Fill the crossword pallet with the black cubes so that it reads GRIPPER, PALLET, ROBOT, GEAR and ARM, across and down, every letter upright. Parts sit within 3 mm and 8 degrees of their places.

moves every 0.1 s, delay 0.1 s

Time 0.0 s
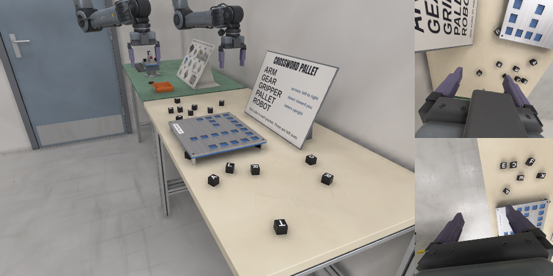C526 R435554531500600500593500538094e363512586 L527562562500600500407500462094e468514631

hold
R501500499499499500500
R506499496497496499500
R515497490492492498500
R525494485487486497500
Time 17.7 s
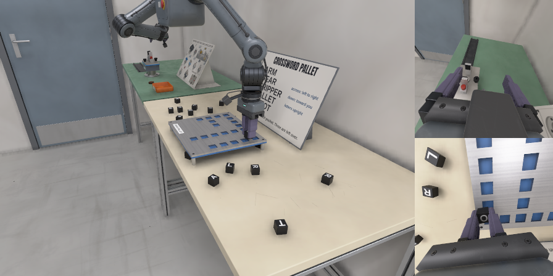C526 R534605466501600500460501592024e487477472 L407554761467542584593501536094e385522637

hold
hold
hold
R501503500
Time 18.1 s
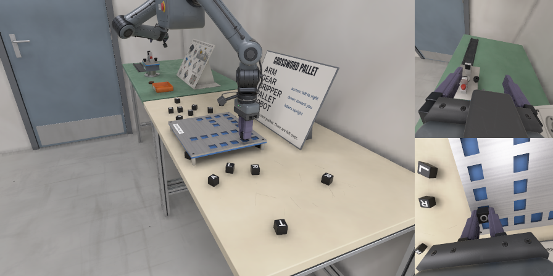C526 R532606466500600500463500593024e486477472 L407554761467542585593501536094e385523637

R501506500
R501507500
R500507500500500500515
R500505500500500500507
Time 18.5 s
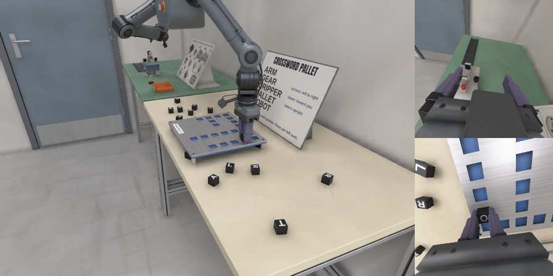C526 R533608466500600500463500593024e488478472 L407554761467542584593501536094e385523637

hold
hold
hold
L500500500
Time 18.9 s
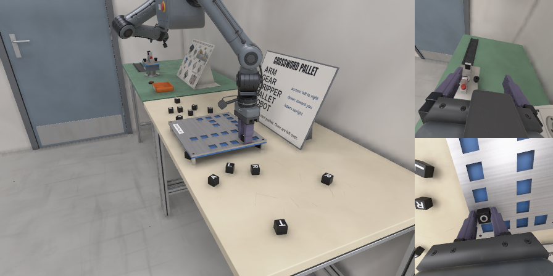C526 R533609466500600500463500593031e489479472 L407554761467542584593501536094e385523637

hold
hold
R500486500
R500474498500500500507
R501480487500503500500
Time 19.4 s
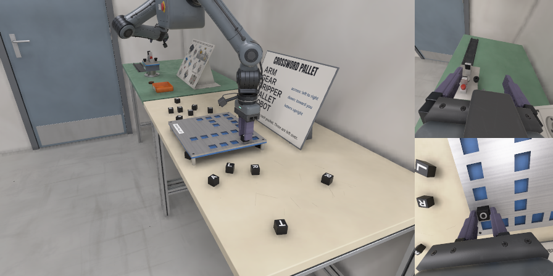C526 R533602465500600500463500593031e486475472 L407554761467542584593501536094e385523637

R503493474500507500500
R505499459500510500500e505506499
R506502449500512500500e512512498
R506513445500513500500
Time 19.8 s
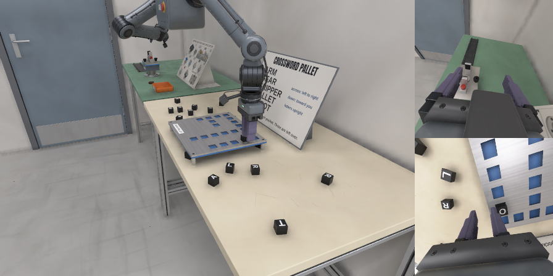C526 R534602449500600500477500597036e488478472 L407554761467542584593501536094e385523637

R506524447500513500500
R506522456500511500500
R504515467499508500500
R502508482499504500500
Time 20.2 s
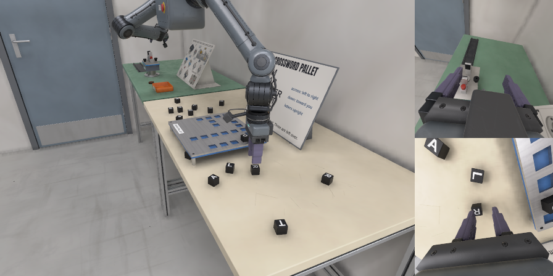C526 R537611428500600500494500600038e502487471 L407554761467542584593501536094e385523637

hold
hold
hold
R500504500
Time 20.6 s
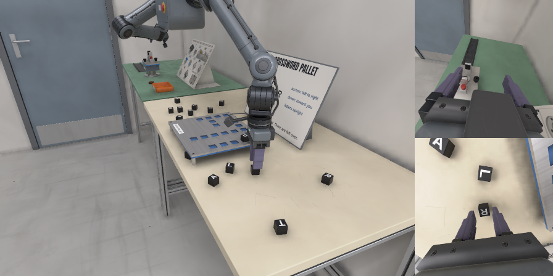C526 R537611428500600500494500600038e503488471 L407554761467542585593501536094e385523637

R501507499
R503507497498500499500e519494501
R501508499499500500500e534487504
R499510501e538492507
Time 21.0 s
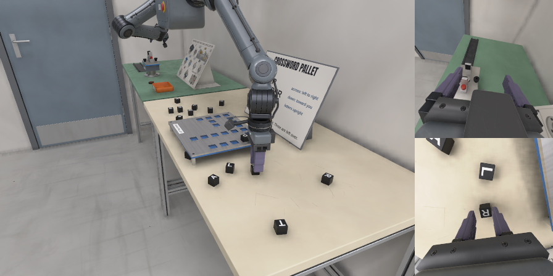C526 R537614427500600499494501600038e512486472 L407554761467542584593501536094e385523637

R498511503501500500477e530501506
R497507503e515503503
Re504500501
hold
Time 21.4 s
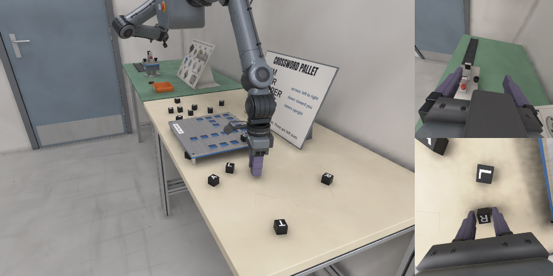C526 R536617428500600500494500600027e520486474 L407554761467542584593501536094e385523637

hold
hold
R499497502
R494485512500499500500
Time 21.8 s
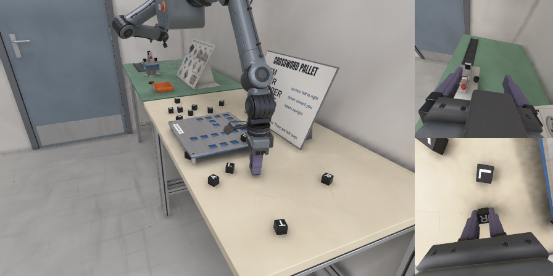C526 R536617429500600500494500600024e519485474 L407554761467542585593501536094e385523637

R489472525500497500500
R484462536500496501500
R482462546501494501500
R480477552501493500500
